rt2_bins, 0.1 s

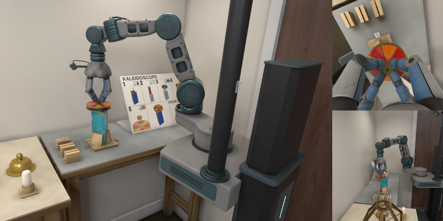R 529 200 210, 0 0 -100, 31 -95 0, 18, tips 0 -19 156, 18 0 157, 0 18 157, -18 0 157. Base. Camera -386 740 518, 65 -69 -32, -71 -70 7

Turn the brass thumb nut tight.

0 128 128 128 128 128 127 250 128 128 128 128 128 128 128 128 128 128 128 128 128 128 128
